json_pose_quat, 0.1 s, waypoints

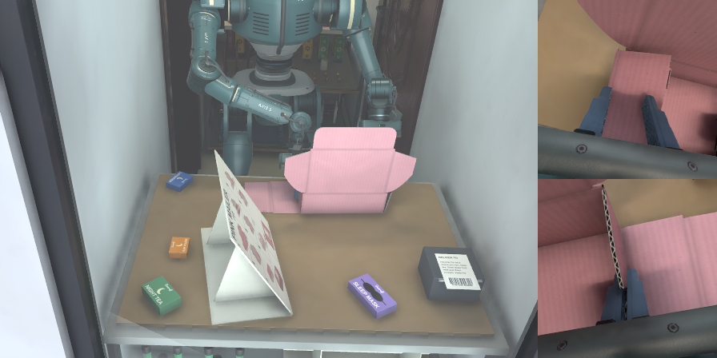R 523 24 830, 49 -2 -87, -1 -100 1, 3. L 522 246 933, 50 -1 -87, -2 -100 1, 38. Base. Camera 1785 -224 1769, -82 10 -57, 10 99 4
{"right": {"position": [0.523, 0.024, 0.830], "rotation": [0.007, 0.967, -0.002, 0.253], "gripper": 0.003}, "left": {"position": [0.522, 0.246, 0.933], "rotation": [0.006, 0.966, -0.007, 0.257], "gripper": 0.038}, "base": [0.000, 0.000, 0.000]}

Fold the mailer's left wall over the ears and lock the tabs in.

{"right": {"position": [0.523, 0.021, 0.815], "rotation": [0.003, 0.966, 0.001, 0.260], "gripper": 0.000}, "left": {"position": [0.524, 0.246, 0.930], "rotation": [0.006, 0.967, -0.006, 0.256], "gripper": 0.048}, "base": [0.000, 0.000, -0.001]}
